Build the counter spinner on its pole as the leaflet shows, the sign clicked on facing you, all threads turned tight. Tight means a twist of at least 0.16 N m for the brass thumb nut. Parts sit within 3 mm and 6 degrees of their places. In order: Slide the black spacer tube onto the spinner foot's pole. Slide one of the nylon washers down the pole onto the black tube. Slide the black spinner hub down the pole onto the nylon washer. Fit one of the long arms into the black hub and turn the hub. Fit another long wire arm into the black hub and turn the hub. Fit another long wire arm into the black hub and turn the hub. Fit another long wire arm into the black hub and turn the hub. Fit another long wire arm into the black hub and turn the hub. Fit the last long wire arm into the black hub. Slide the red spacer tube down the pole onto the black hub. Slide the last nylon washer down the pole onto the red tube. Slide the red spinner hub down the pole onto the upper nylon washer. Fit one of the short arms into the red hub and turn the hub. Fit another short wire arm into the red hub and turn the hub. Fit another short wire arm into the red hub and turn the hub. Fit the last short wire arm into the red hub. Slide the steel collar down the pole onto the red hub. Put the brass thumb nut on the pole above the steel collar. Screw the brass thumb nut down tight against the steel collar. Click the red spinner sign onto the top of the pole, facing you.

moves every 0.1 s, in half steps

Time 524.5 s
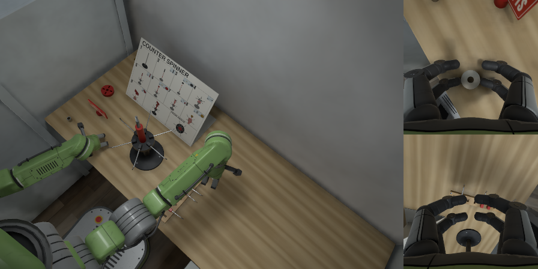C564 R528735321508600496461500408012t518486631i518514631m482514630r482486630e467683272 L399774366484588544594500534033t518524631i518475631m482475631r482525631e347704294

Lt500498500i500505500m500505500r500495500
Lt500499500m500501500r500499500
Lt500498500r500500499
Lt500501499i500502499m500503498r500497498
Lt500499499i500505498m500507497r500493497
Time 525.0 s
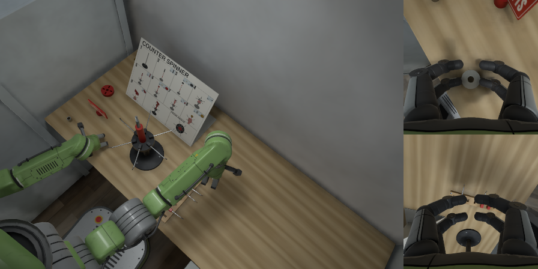C564 R528735321508600496461500408012t518486631i518514631m482514630r482486630e467683272 L399774366484588544594500534025t518521630i518480630m482476631r482524631e347704294

L498500499t500500499
Lt500498499m500507498r500492497
Li500503499m500508498r500491497
Lt500498499i500503499m500509497r500490497
Li500503499m500510497
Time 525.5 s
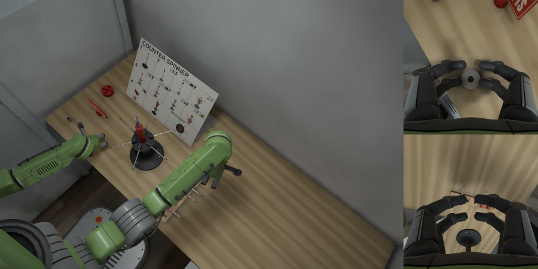C564 R528735321508600496461500408012t518486631i518514631m482514630r482486630e467683272 L399774366484588544594500534018t518519629i518486628m482477630r482524631e347704294

Lt500498499i500503498r500488495
Li500503499m500511496
Lt500498499i500503498m500512495r500487494
Lt500498500i500503499m500513495r500486494
Lt500502503i500492504m500504500r500495500
Li500491504r500494499
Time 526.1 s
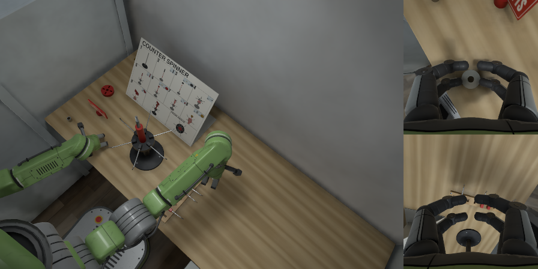C564 R528735321508600496461500408012t518486631i518514631m482514630r482486630e467683272 L399774366484588544594500534015t518518629i518487628m482477631r482524631e347704294

L498498499m500505500
L498492499r500493498
L498476499m500506499r500492498
L498456499m500507498
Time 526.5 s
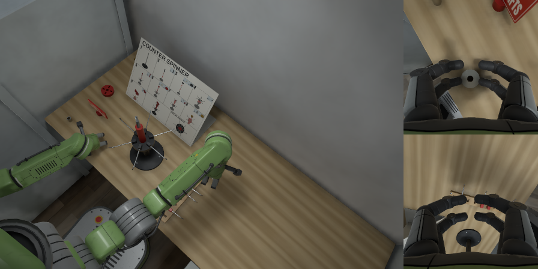C564 R528735321508600496461500408012t518486631i518514631m482514630r482486630e467683272 L399770366484588544594500534023t518520631i518481630m482476632r482523632e347704294

L498452499m500508497r500492497
L498460499m500509497
L498474499m500510496r500491496
L498488499
